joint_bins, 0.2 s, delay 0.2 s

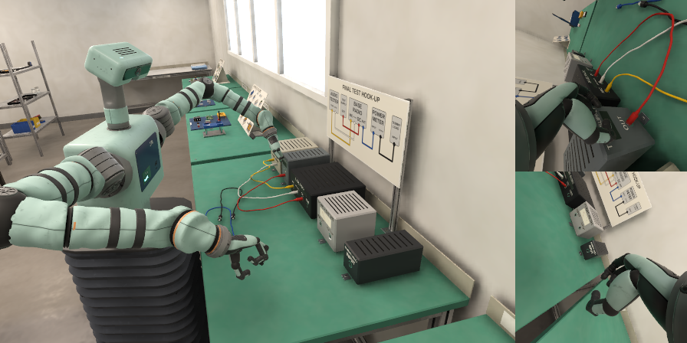R joints 134 113 -147 124 86 -23 -1, 431 -373 1052, 31 -10 -94, 75 63 18, 15, tips 14 20 90, 14 59 91, 5 36 62. L joints 96 87 -124 85 -26 43 54, 500 431 973, 31 11 -94, -26 96 3, 15, tips 14 -20 91, 14 -59 92, 5 -37 62. Torso joints 296. Base. Camera 489 -945 1553, -6 91 -42, 100 4 -7

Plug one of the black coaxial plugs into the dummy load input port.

122 108 130 143 37 124 249 47 128 128 128 128 128 128 128 128 128 143 146 127 157 102 116 159 49 128 128 128 128 128 128 128 128 128 128 128 128 128
